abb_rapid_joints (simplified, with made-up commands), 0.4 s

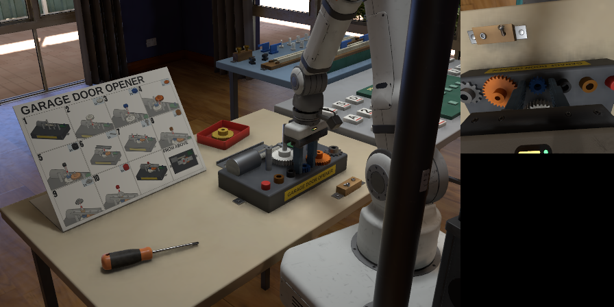R joints 6 14 136 1 30 -22, 410 -39 64, 0 0 -100, -26 97 0, 40. Torso joints 398. Base. Camera -491 636 645, 80 -41 -44, -47 -88 -3
MoveAbsJ [6.4,13.8,136.0,0.5,30.0,-21.7], v10, fine, tool0;
g_MoveTo 40.0;
Set_torso [398.3];
Set_base [0.0,0.0,0.0];

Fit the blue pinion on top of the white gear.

MoveAbsJ [6.1,13.8,136.2,-0.2,29.4,-20.8], v10, fine, tool0;
g_MoveTo 19.7;
